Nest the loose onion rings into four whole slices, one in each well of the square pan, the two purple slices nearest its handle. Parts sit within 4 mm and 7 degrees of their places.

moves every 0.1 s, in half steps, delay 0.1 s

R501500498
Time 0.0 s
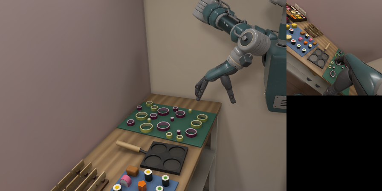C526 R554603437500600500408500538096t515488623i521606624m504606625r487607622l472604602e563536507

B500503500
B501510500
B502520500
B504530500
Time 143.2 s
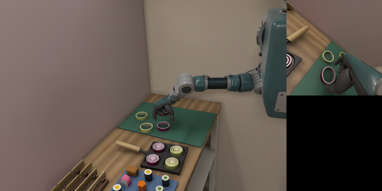C526 R510655491498600501411498545045t515506624i515588626m506543574r491541566l479539559e616607476

R500526497
R500520497t500504500i500498500
R501514498t500506500i500496500
R501508498
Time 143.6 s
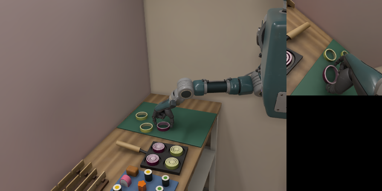C526 R509660491498600501411498545043t515508624i515587626m506543574r491541566l479539559e615608474

Rt500505500i500496500
Rt500501500i500499500
Rm500500499l500500499
R501500498r500500499
R501498498
R501490498m500500499
R501482496i500499500
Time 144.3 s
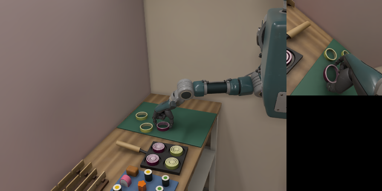C526 R509661491498600501411498545039t515511624i515585626m507543573r491541565l479539559e615609474

R499470492
R499462484500502500500
R494458467500506500500
R490458446500508500500
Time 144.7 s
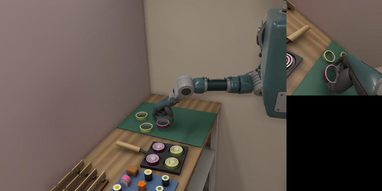C526 R509655490498600501411498546039t515511624i515585626m507543573r491541565l479539559e615608475

R486470423500510500500
R485486408500510500500
R482496401500512500500
R484502402500512500500
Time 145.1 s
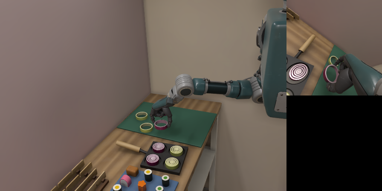C526 R506649475498600501415498552039t515511624i515585626m507543573r491541565l479539559e611614468

R484508412500510500500
R488510427500510500500
R491510447500508500500
R496508465
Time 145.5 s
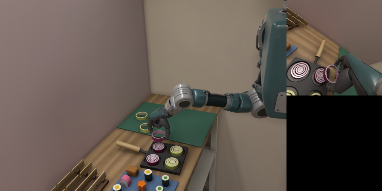C526 R502650456498600501419498559039t515511624i515585626m507543573r491541565l479539559e604622455

R498506482
R500502493
hold
hold
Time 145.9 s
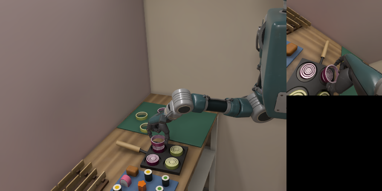C526 R502652452498600501420498560039t515511624i515585626m507543573r491541565l479539559e603623452

R501514498
R500528500
R501528498
R501522498
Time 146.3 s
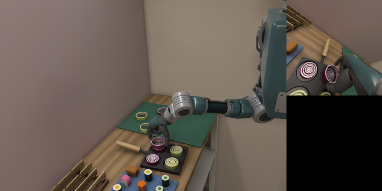C526 R502655452498600501420498560039t515511624i515585626m507543573r491541565l479539559e603623451

R501520498
R501520498
R502514497
R501508496t500499500i500501500
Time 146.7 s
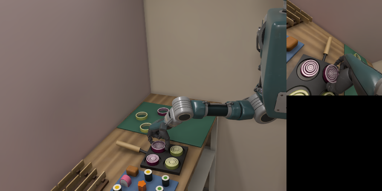C526 R502660452498600501420498560039t515511624i515585626m507543573r491541565l479539559e604623450

Rt500498500i500502500
Rt500497500i500503500
hold
Ri500501500
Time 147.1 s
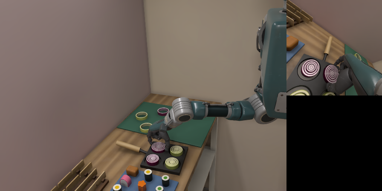C526 R502660452498600501420498560041t515510624i515588626m507543573r491541565l479539559e604623450

Ri500499500
R501492498t500497500i500499500e499498509
R501480498e497496510
R500470503m500500501e493496510
R497466510t500499500i500501500r500500501l500500501
